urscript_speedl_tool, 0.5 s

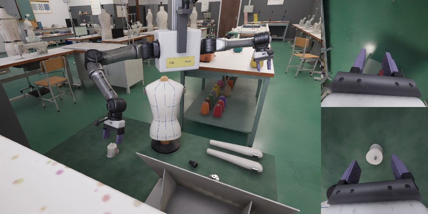R -259 560 743, -18 94 -30, -86 0 51, 78. L 612 313 1073, 18 96 -22, -94 24 25, 43. Base. Camera 647, -1 46 89, 100 3 0

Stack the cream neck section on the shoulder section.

speedl(in_tool([-0.018, 0.001, 0.100, -0.02, 0.00, 0.05]), a=5) # right
rq_move(44) # right
speedl(in_tool([0.000, 0.000, 0.000, 0.00, 0.00, 0.00]), a=5) # left
rq_move(138) # left
set_base([0.000, 0.000, 0.000])
